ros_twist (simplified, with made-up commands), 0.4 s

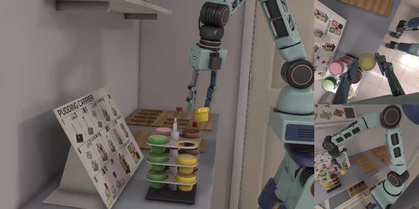R 381 269 246, 10 -14 -98, -81 -59 0, 53. Base. Camera 368 1407 474, 13 -97 -20, -99 -14 3

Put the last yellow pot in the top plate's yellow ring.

twist: {linear: {x: 0.021, y: 0.229, z: 0.064}, angular: {x: -0.35, y: -0.30, z: 0.16}}
gripper: {position: 0.043}
cmd_vel: {linear: {x: 0.000, y: 0.000}, angular: {z: 0.000}}
